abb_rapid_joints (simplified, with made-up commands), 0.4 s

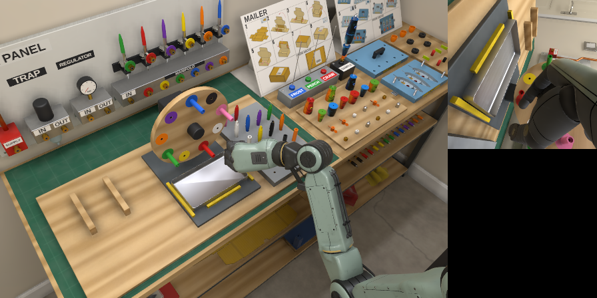R joints 92 16 117 35 -78 -97, 175 -617 911, -7 -84 -54, 100 -8 -1, 16, tips 19 31 148, 20 81 150, 8 52 86, -13 49 79. Torso joints 513. Base. Camera 517 27 1732, -28 -61 -74, -92 39 3
MoveAbsJ [91.6,16.3,116.8,35.2,-77.8,-97.1], v10, fine, tool0;
g_MoveTo 16.5;
Set_thumb [19.0,31.3,148.1];
Set_index [20.0,81.4,150.0];
Set_middle [8.3,52.4,85.7];
Set_ring [-13.5,48.5,79.0];
Set_torso [512.9];
Set_base [0.0,0.0,0.0];

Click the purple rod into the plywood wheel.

MoveAbsJ [95.0,23.9,113.9,30.9,-89.6,-69.5], v150, fine, tool0;
g_MoveTo 16.3;
Set_thumb [19.1,30.9,148.1];
Set_index [19.8,80.8,149.9];
Set_middle [8.3,52.4,88.7];
Set_ring [-13.4,48.8,79.0];
